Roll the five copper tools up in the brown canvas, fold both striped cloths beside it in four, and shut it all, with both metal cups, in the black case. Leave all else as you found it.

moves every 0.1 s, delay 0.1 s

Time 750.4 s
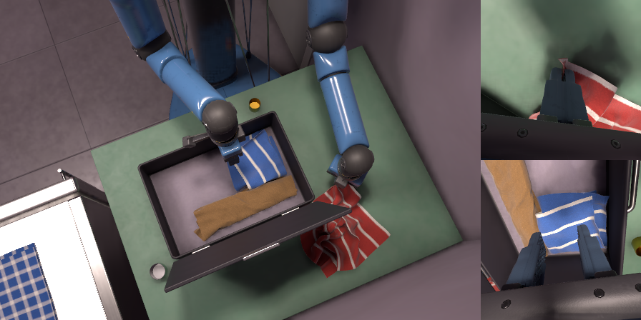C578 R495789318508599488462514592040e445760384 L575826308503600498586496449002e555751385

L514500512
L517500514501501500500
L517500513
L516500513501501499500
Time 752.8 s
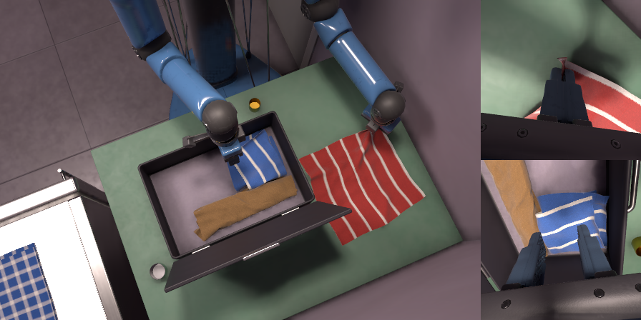C578 R495789318508599488462514592040e445760384 L603826352514599509574496433002e552759414

L497500521501504499500
L497500521501504499500
L497500521502505499500
L497500520502505498500
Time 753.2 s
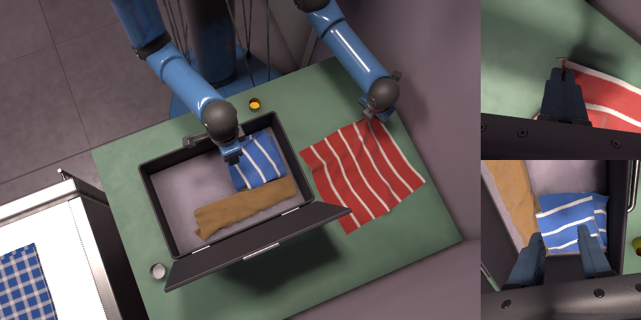C578 R495789318508599488462514592040e445760384 L602826361516598510569496427002e547760421

L497500519501504498500
L498500512
hold
hold
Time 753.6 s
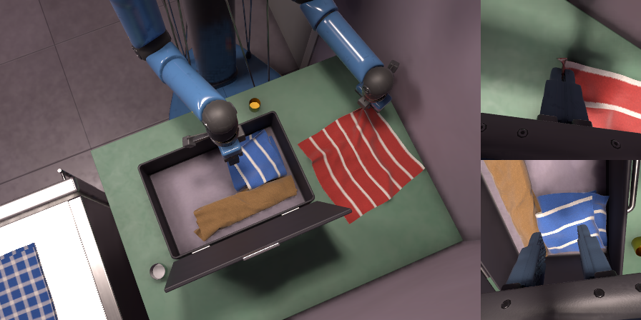C578 R495789318508599488462514592040e445760384 L601826367518598510565496424002e544760426

hold
hold
L500499500
R502499501 L500499500500501500500
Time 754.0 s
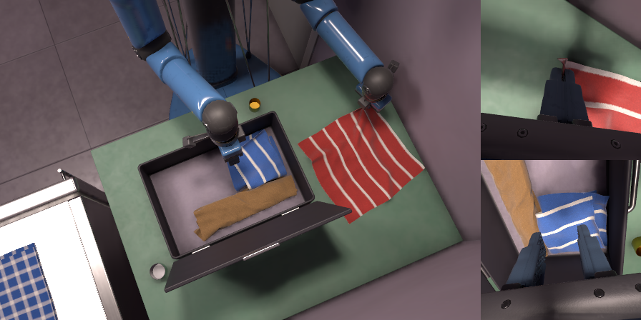C578 R495789318508599488462514592040e445760384 L601826367518598511565496424002e544760425

R513499505500499501500 L500500500500504500500
R527499510500499502500 L500500500500507500500
R534499511500499502500 L500500500500509500500
R535499511501498502500 L501500500500509500500
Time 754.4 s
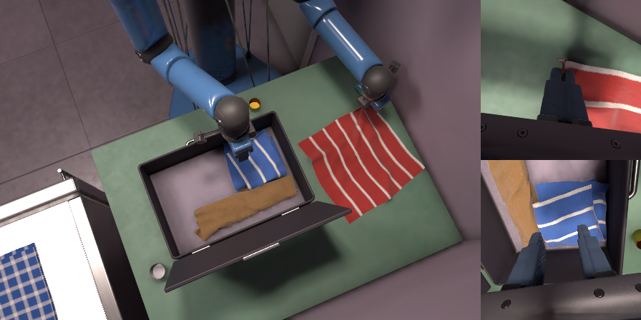C578 R505789321506599488461513591040e448760381 L601826367519598509558496419002e543760426

R534499512501498503500 L501500500500506500500
R534499512501498503500
R534498512501498502500
R533498512500499502500
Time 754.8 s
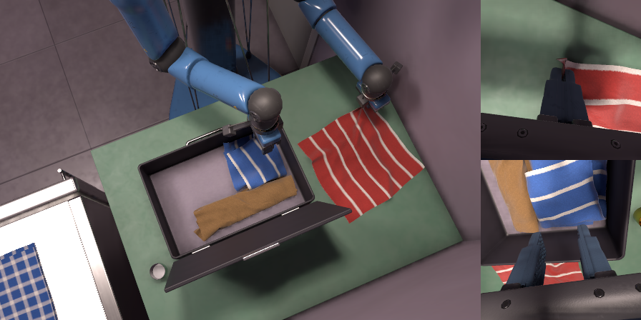C578 R520789326502599490457510590040e458759375 L601826367520598508554496416002e543760427

R534499512500499502500
R534500511501498502500
R529505509501498502500
R523512507500498502500
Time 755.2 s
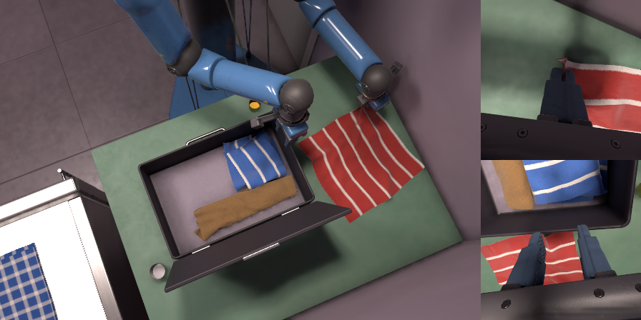C578 R534790331498599490455508589040e468756372 L601826367520598508554496416002e543760427

R520516507500498501500
R519516506500498501500
R519516506501497502500
R521516506
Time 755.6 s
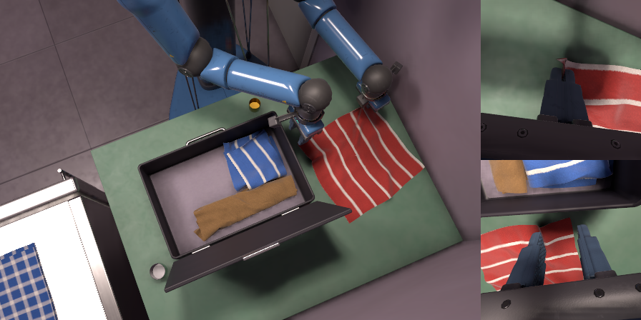C578 R543797334495599490452506587040e474754371 L601826367520598508554496416002e543760427

R521516506500498501500
R519517506500498502500
R512518504500498501500
R505520502
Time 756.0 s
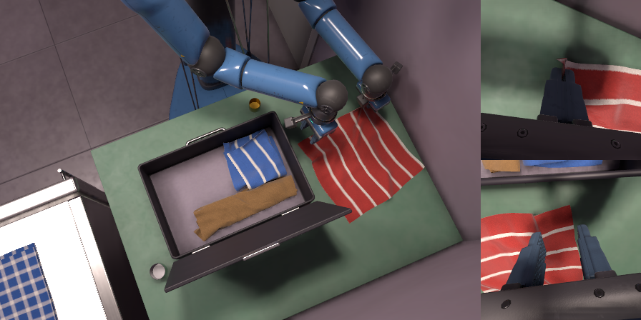C578 R551805336493599490449505586040e481751371 L601826367520598508554496416002e543760427

R501521500500500500500
R500522500
R500522500500499501500
R501522500
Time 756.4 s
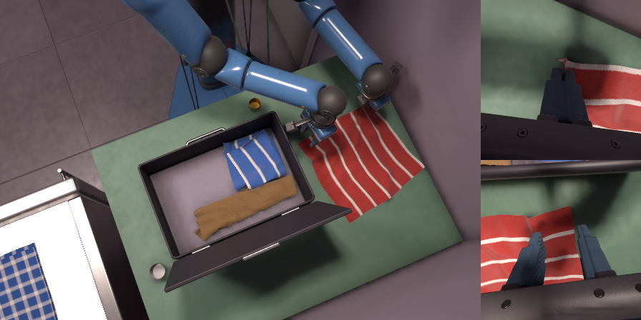C578 R551815336492599490449504586040e482751370 L601826367520598508554496416002e543760427

R501521500
R501520501500499500500
R500513501
hold
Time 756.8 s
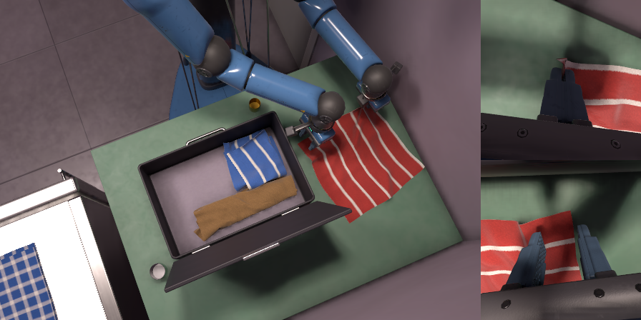C578 R552823336491599490448504585040e484750370 L601826367520598508554496416002e543760427

hold
hold
R500505500
R501511500
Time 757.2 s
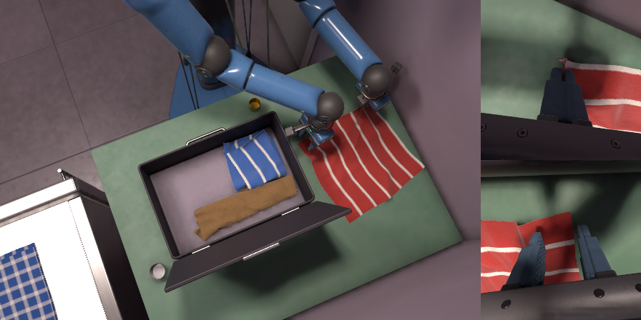C578 R552824336492599490448504585040e484750370 L601826367520598508554496416002e543760427

R501513500
R500513500
R500512500
R500511500
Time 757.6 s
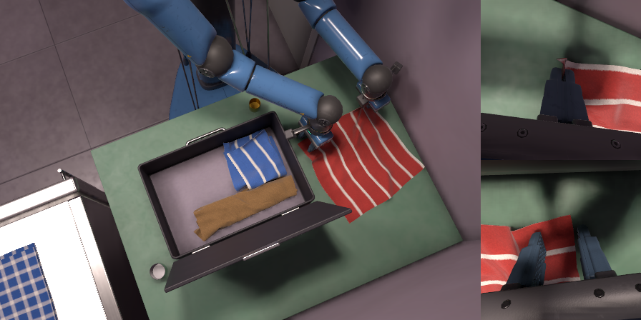C578 R552830336491599490448504585040e485749369 L601826367520598508554496416002e543760427

R500509500
R500506500500500500497
R501503499
R501502498
